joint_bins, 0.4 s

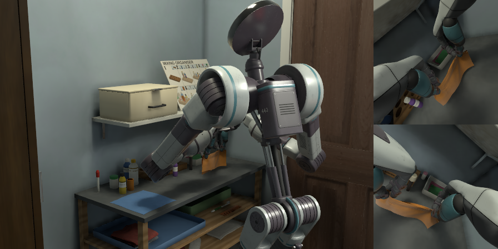R joints 38 34 -16 113 33 -80 13, 693 -243 125, 4 1 -100, 97 25 4, 0, tips 24 54 153, 30 74 153, 6 63 155. L joints 60 16 -62 112 7 -95 56, 640 -106 118, 11 5 -99, -99 13 -10, 0, tips 21 -49 154, 30 -66 156, 6 -65 155. Torso joints 511. Base. Camera -1296 1068 718, 86 -47 -19, -48 -88 0

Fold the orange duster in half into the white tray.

129 127 129 129 126 126 132 0 128 128 128 128 128 128 128 128 128 132 129 126 129 130 129 126 0 128 128 128 128 128 128 128 128 128 128 128 128 128
